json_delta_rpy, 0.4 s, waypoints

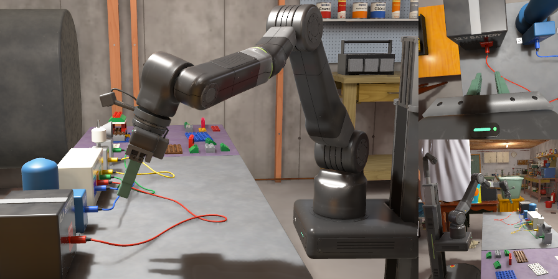R 582 472 905, 37 3 -93, 8 -100 0, 30. Base. Camera 421 1417 1189, 0 -98 -20, -100 0 -1

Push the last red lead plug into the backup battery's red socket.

{"done": true}
